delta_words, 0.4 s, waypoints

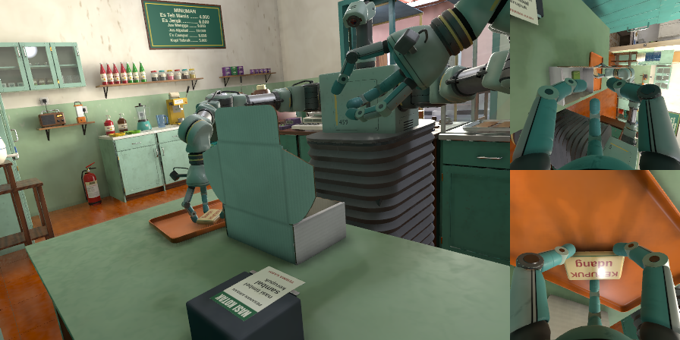R -174 328 951, 0 100 0, 75 0 66, 69, tips 0 -41 146, 36 18 146, -40 22 147. L 152 34 578, -78 50 38, -57 -82 -7, 33, tips 0 28 146, 19 -12 146, -19 -12 146. Base. Camera 350, -2 22 97, 99 11 0

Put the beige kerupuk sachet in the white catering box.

R right 10 up 60 away 10 tipaway 0 close 17t500504499i494501500m510496499 L left 12 down 4 away 6 tipaway 12 ccw 7 tipright 6 open 3t500498500i503499500m497499500 B500500500
